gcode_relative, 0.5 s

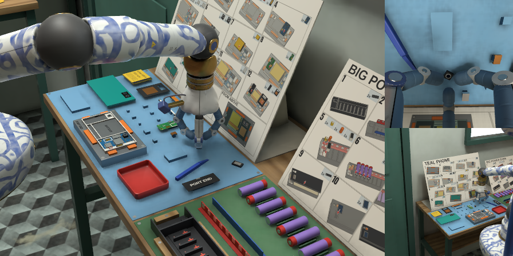R 568 -167 20, -1 1 -100, 51 86 0, 18, tips 0 -17 133, 15 9 133, -15 8 133. Base. Camera 40 -1073 717, 42 74 -53, 87 -49 0

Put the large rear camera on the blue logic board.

G91 G1 X2.3 Y1.0 Z-9.2 A-0.1 B-0.3 C-0.5 S18.5
